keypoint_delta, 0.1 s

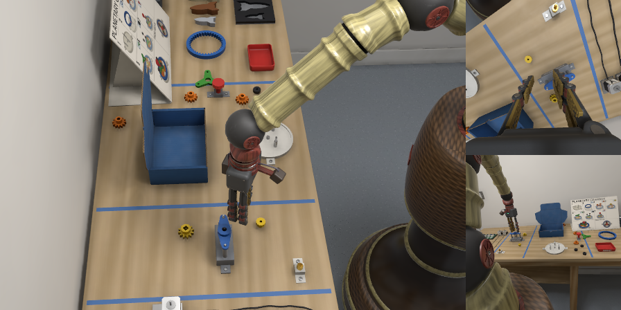R 42 1174 817, 1 100 0, -36 0 -93, 45. Camera 2105, 1 77 64, 100 -2 0

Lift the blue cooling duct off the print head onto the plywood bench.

R483500488523500483475500516
